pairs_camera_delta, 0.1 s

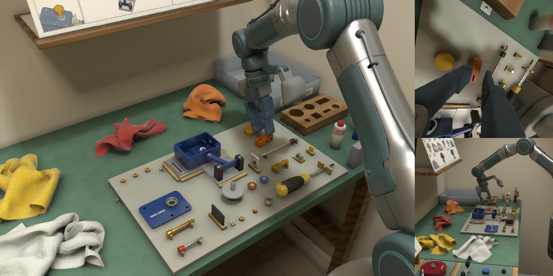R 170 -23 1071, 24 90 35, 64 13 -76, 25. Base. Camera 695, 0 -80 -60

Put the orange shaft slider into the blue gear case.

position x=+0 y=+3 z=+2 | base forward=+0 left=+0 turn_left=+0.0
